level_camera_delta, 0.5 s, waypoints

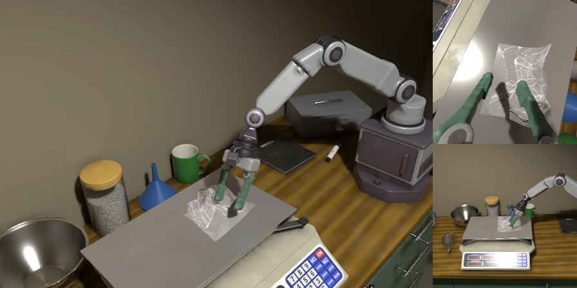R 5 665 807, -32 86 -40, -77 1 63, 46. Camera 844, -2 52 85, 100 4 0

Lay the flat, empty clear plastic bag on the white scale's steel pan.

R504538498500500500500
